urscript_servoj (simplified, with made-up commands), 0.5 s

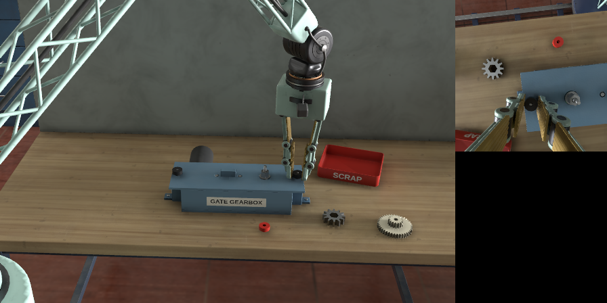R joints 51 44 94 0 43 -37, 550 -652 101, 0 0 -100, 25 97 0, 26. Torso joints 150. Base. Camera -731 -521 884, 87 3 -50, 4 -100 1
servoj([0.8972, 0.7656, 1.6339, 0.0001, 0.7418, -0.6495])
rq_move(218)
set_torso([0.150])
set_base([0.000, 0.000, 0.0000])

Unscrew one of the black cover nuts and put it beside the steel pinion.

servoj([0.8973, 0.7656, 1.6339, 0.0002, 0.7419, -0.7843])
rq_move(233)
